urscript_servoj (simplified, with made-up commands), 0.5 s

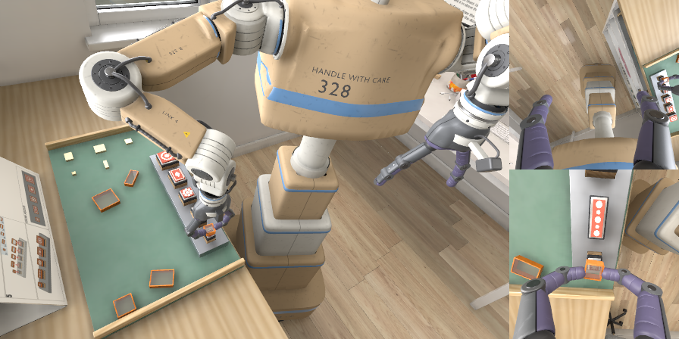R joints 77 56 -107 123 -70 -21 37, 265 -330 68, 1 0 -100, -46 89 0, 20, tips 0 -20 130, 0 17 130. L joints 135 -5 -106 85 -74 46 -90, 345 36 386, 0 0 -100, 0 -100 0, 126, tips 0 75 146, 0 -74 147. Torso joints 621. Base. Camera 670 -359 767, -66 17 -74, 10 98 15
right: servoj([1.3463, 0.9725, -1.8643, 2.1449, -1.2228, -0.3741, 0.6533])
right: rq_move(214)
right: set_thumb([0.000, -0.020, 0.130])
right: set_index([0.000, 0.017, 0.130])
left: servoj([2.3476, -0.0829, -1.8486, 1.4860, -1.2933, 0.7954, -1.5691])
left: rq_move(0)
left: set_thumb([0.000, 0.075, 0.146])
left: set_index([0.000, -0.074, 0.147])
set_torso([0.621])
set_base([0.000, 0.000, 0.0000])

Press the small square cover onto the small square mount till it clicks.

right: servoj([1.3158, 0.9630, -1.8724, 2.1085, -1.1883, -0.3909, 0.5207])
right: rq_move(243)
right: set_thumb([0.000, -0.003, 0.120])
right: set_index([0.000, -0.007, 0.115])
